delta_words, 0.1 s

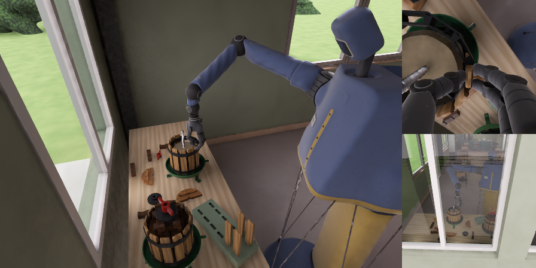R -60 828 1176, 2 100 -2, 86 -3 -52, 7, tips 0 -15 176, 15 14 178, -15 15 178. Base. Camera 1095, -2 54 84, 100 4 0

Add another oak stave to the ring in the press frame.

R right 1 up 2 open 3t500498500i500503500m500503500 B500500500
